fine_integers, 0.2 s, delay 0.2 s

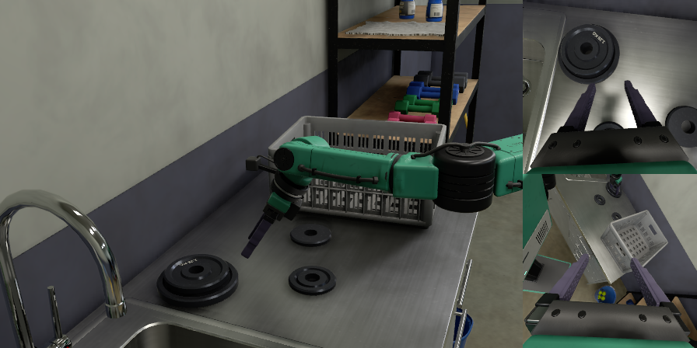R 305 -47 377, 19 73 -66, 92 9 37, 80. L 363 686 74, 29 44 -85, 84 -55 1, 54. Camera -579 1014 625, 87 -33 -37, -37 -93 -5
30457,-4711,37714,-15819,-20615,-10890,8000,36287,68615,7387,-24594,-13326,-7053,5433

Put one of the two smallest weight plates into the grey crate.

30499,-4722,37692,-15816,-20592,-10919,8000,32276,60146,6970,-25100,-14411,-5267,5133
